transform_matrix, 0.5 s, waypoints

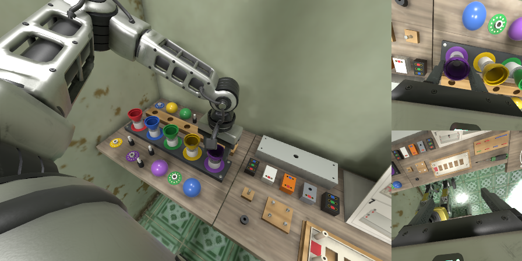R 265 -306 1211, 0 0 -100, 0 -100 0, 110. L 395 155 909, 0 0 -100, 2 100 0, 55. Base. Head 33 46. Camera 108 44 1314, 58 38 -72, 55 -84 0
right matrix: 1.000 -0.001 0.001 0.265 -0.001 -1.000 0.000 -0.306 0.001 0.000 -1.000 1.211; gripper: 0.110
left matrix: -1.000 0.016 -0.003 0.395 0.016 1.000 -0.001 0.155 0.003 -0.001 -1.000 0.909; gripper: 0.055
base: 0.000 0.000 0.000
head: 0.578 0.798

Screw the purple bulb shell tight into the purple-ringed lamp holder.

right matrix: 1.000 -0.001 0.001 0.265 -0.001 -1.000 0.000 -0.305 0.001 0.000 -1.000 1.211
left matrix: -0.360 0.933 0.000 0.394 0.933 0.360 0.002 0.155 0.002 0.000 -1.000 0.908; gripper: 0.050
head: 0.577 0.798
